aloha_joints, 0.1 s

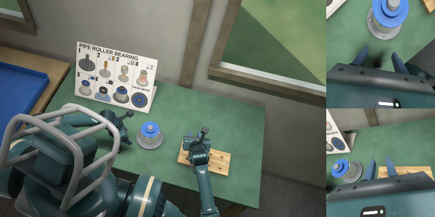R joints -8 49 6 128 -139 59 16, 468 -323 166, 78 16 -60, 19 -98 -1, 28. L joints 51 21 -68 110 -131 86 24, 408 -22 96, 21 -31 -93, -80 -60 2, 66. Torso joints 474. Base. Camera -162 -266 1262, 55 9 -83, 26 -96 7
[0.889, 0.366, -1.195, 1.922, -2.287, 1.494, 0.414, 0.60, -0.138, 0.860, 0.106, 2.230, -2.428, 1.036, 0.286, 0.26, 0.474, 0.000, 0.000, 0.000]

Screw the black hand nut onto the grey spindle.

[0.894, 0.362, -1.222, 1.915, -2.241, 1.620, 0.472, 0.60, -0.138, 0.860, 0.106, 2.230, -2.428, 1.036, 0.286, 0.26, 0.474, 0.000, 0.000, 0.000]
